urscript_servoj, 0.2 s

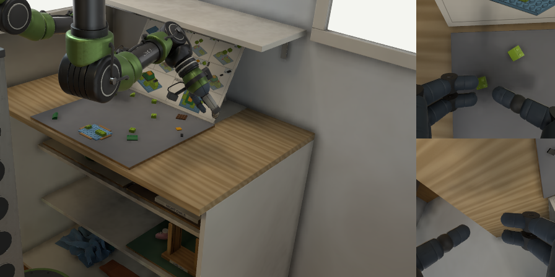R joints -15 -8 102 -48 -99 -45, 473 -248 140, 45 -21 -87, 42 91 0, 35, tips 0 -27 129, 12 26 130, -12 26 130. L joints 8 8 71 37 -76 62, 561 232 36, 30 10 -95, -8 -99 -13, 16, tips 0 16 127, 12 -16 129, -12 -17 129. Torso joints 741. Base. Camera -642 -1063 779, 71 53 -46, 62 -78 8
servoj([-0.2536, -0.1393, 1.7865, -0.8421, -1.7346, -0.7931]) # right
rq_move(184) # right
set_thumb([0.000, -0.027, 0.129]) # right
set_index([0.012, 0.026, 0.130]) # right
set_middle([-0.012, 0.026, 0.130]) # right
servoj([0.1374, 0.1437, 1.2454, 0.6380, -1.3183, 1.0868]) # left
rq_move(224) # left
set_thumb([0.000, 0.016, 0.127]) # left
set_index([0.012, -0.016, 0.129]) # left
set_middle([-0.012, -0.017, 0.129]) # left
set_torso([0.741])
set_base([0.000, 0.000, 0.0000])

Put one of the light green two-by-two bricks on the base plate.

servoj([-0.2541, -0.1416, 1.7893, -0.8422, -1.7347, -0.7926]) # right
rq_move(183) # right
set_middle([-0.012, 0.026, 0.131]) # right
servoj([0.1425, 0.2009, 1.1652, 0.6171, -1.3104, 1.0903]) # left
rq_move(212) # left
set_thumb([0.000, 0.020, 0.129]) # left
set_index([0.012, -0.018, 0.131]) # left
set_middle([-0.012, -0.019, 0.131]) # left
set_base([0.000, 0.000, -0.0001])
